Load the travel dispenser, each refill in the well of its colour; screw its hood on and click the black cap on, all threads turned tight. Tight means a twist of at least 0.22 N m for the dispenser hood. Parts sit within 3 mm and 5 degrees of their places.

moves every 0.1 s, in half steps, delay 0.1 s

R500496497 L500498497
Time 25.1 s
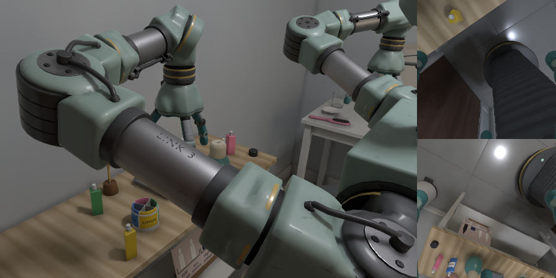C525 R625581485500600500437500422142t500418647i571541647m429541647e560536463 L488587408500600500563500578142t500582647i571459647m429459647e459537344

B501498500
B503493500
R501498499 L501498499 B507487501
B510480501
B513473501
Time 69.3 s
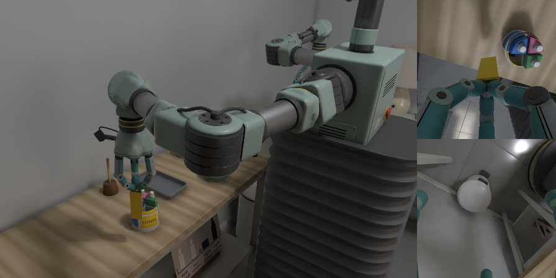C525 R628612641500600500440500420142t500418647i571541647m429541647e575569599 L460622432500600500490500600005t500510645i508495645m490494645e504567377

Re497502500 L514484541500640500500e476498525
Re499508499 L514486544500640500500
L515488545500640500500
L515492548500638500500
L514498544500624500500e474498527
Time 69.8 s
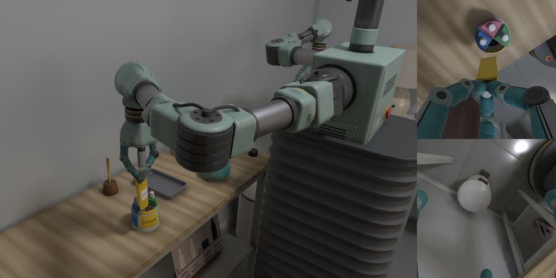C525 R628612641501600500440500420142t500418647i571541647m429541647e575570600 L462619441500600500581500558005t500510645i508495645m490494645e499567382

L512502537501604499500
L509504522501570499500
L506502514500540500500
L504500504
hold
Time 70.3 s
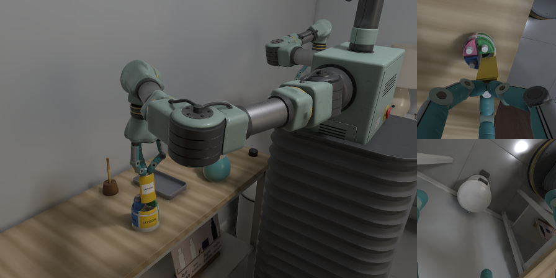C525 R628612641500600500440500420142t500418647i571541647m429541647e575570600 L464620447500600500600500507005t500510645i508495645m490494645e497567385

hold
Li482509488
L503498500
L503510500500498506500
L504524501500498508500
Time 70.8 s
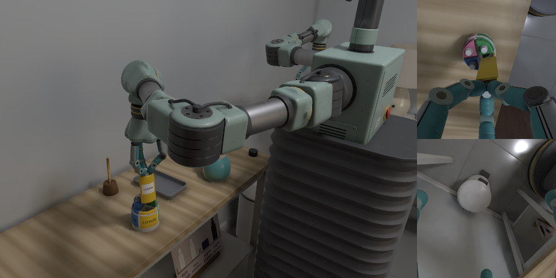C525 R628612641500600500440500420142t500418647i571541647m429541647e575570600 L464620447500600500600500504005t500510645i508495645m490494645e497567385

L504530501500498508500
L504530501
L503526500
L503522500
L503514500
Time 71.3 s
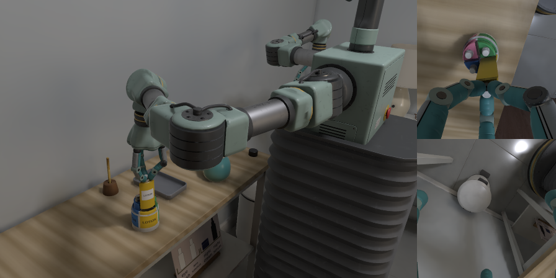C525 R628612641500600500440500420142t500418647i571541647m429541647e575570600 L464626447496600500600504505005t500510645i508495645m490494645e498568384

hold
hold
hold
hold
L503516500
L501534499
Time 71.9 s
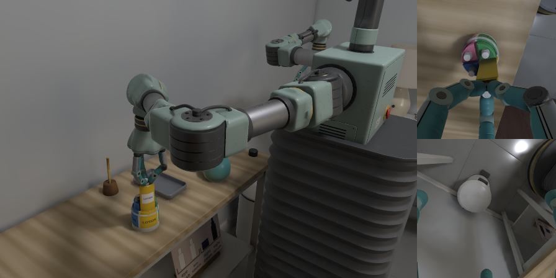C525 R628612641500600500440500420142t500418647i571541647m429541647e575570600 L464628447496600500600504505005t500510645i508495645m490494645e498569384

L501554499
L501562499
L503562500500502503500
L503554500
L503536500
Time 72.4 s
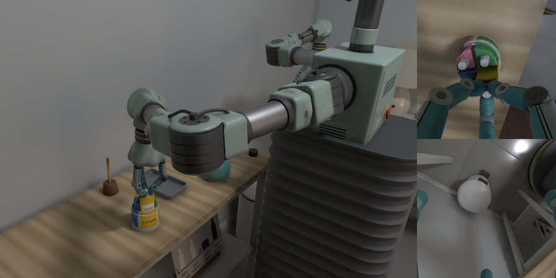C525 R628612641500600500440500420142t500418647i571541647m429541647e575570600 L464638447496600500600504505005t500510645i508495645m490494645e498571385

L503518500t500491495i486507492m515508491
L503506500t500497499i495502498m505503498
Lt500501500i501500500m499500500
Lt500502500i502499500m498499500
Lt500503499i503498499m497498499
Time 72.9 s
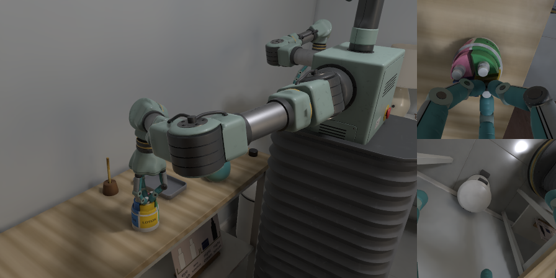C525 R628612641500600500440500420142t500418647i571541647m429541647e575570600 L464643447495600500600505504008t500511646i510494646m488494646e498572385

Lt500503499
Lt500502500m498499500
Lt500502501i503498501
Lt500502501m499499501
Lt500503501i503499501
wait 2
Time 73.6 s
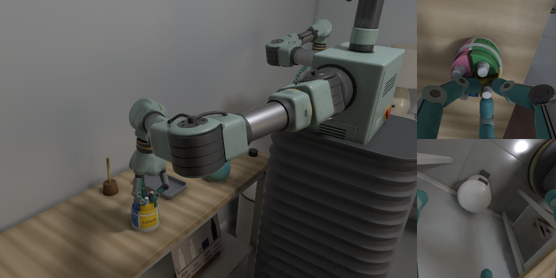C525 R628612641500600500440500420142t500418647i571541647m429541647e575570600 L464643447495600500600505504017t500517646i514492646m485492646e498572385

L503474506500492500500i501499500
R503498500501500501500 L505454518501482499500
L511442558503460500500
L518444600504436498500t500505500i504498500m495497500
L526458641504412498500t500513500i511494500m488493500e430516608
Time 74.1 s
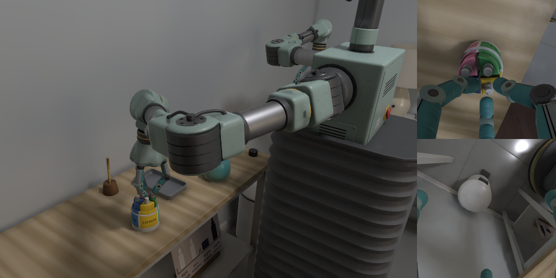C525 R628612641500600500440500420142t500418647i571541647m429541647e575570600 L464637452495600500598505517019t500518646i515491646m485492646e496572386

L530470662504392498500t500521500i518490500m482489500
L532482675504378498500t500525500i523487500m478487500
L533490676504370498500t500526500i524486500m476486500
L535496677504364498500m483490500
L533500676504360498500
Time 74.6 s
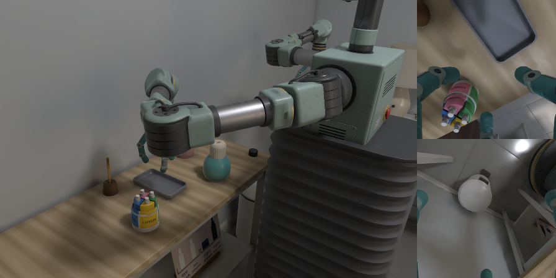C525 R628612641500600500440500420142t500418647i571541647m429541647e575570600 L469632484497600500560502580081t500550647i542476647m458476647e483576411

L533504676504358498500
L535506675504358498500e494540680
L536510676504358498500e504518678
L536514676504360498500e514498677
L533516676504364498500e526492675
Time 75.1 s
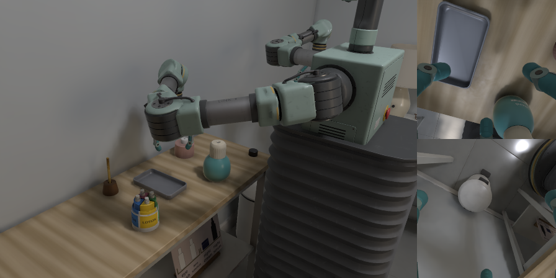C525 R628612641500600500440500420142t500418647i571541647m429541647e575570600 L476634519499600499469500595094t500555646i548472646m452472646e479584446

L532516675503370500500e542494676
L530520668501382499500e555492671
L529522655501396499500
L525526624501418501500
L519526590501440501500e554502599
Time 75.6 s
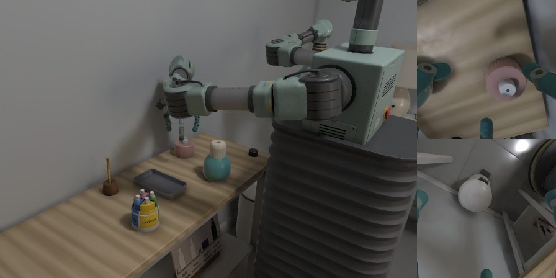C525 R628612641500600500440500420142t500418647i571541647m429541647e575570600 L482639556501600499407501537094t500555646i548472646m452472646e489583485

L511518552501464501500
hold
hold
hold
hold
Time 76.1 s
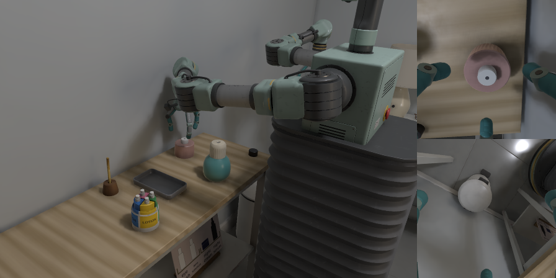C525 R628612641500600500440500420142t500418647i571541647m429541647e575570600 L484642562500600500402500522094t500555646i548472646m452472646e493582492

hold
hold
hold
R500496494 L498496496
hold
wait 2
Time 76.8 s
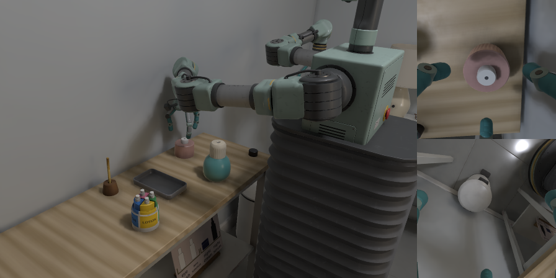C525 R628612641500600500440500420142t500418647i571541647m429541647e575570600 L483642563500600500402500522094t500555646i548472646m452472646e493582492

L501498496
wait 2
L501520496500482500500
L503544497500466500500
L503570497500458500500e519542510
L503584497501458499500e521550509
L503580497503470500500e519544510
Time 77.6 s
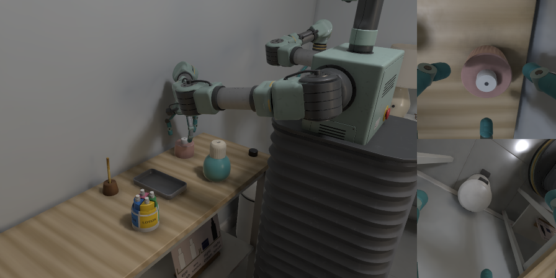C525 R628612641500600500440500420142t500418647i571541647m429541647e575570599 L483647562500600500400500509094t500555646i548472646m452472646e494586492

L503566497e519540510
L503540497
hold
hold
hold
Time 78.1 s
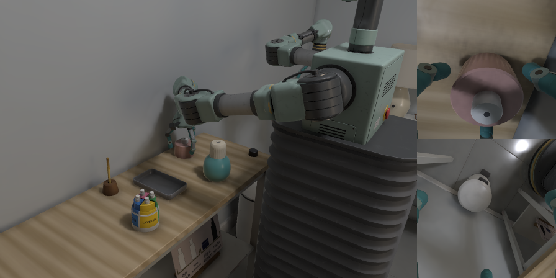C525 R628612641500600500440500420142t500418647i571541647m429541647e575570599 L484660563500600501400500496094t500555646i548472646m452472646e496593493

hold
Lt500494500i495503500m505503500
hold
hold
Lt500495500i495503500m504503500
Lt500495500i495503500m504503500
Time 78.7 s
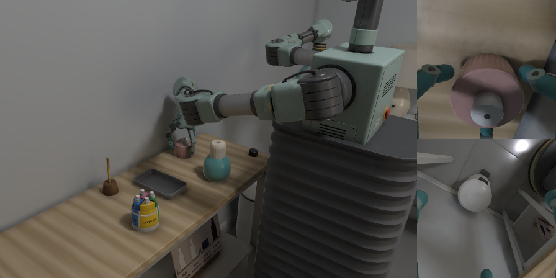C525 R628612641500600500440500420142t500418647i571541647m429541647e575570599 L484660563500600501400500496084t500550646i544475646m456475646e496593493

Lm504503500
Lt500495500i496502500m504502500
Lt500495500i496502500m504502500
Lt500495499i493504499m507504499
Lt500483496i478513494m522513494
Lt500472492i465521486m536521486
Lt500469490i462522483m539522483
hold
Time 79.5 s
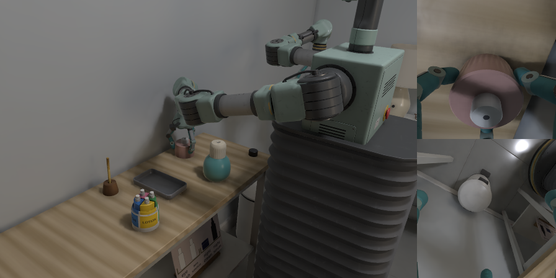C525 R628612641500600500440500420142t500418647i571541647m429541647e575570599 L484660563500600501400500496071t500543646i538479646m462478646e496593493

hold
R498496496 L500472492500494500500i462521483
L498446482500486500500
L490420449500468500500
L484410410500450500500
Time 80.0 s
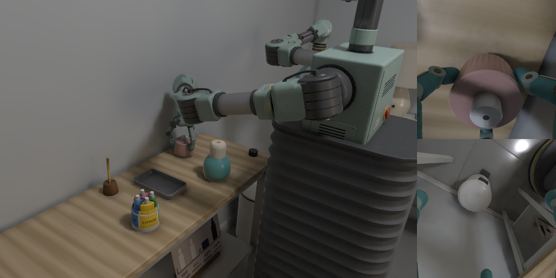C525 R628612641500600500440500420142t500418647i571541647m429541647e574570599 L483655561500600501400500492070t500543646i538479646m462478646e495592491

L475410370499432499500
L470420344499420499500
L467430330499408499500
L468440322499402499500e455482335
L468448320499398499500
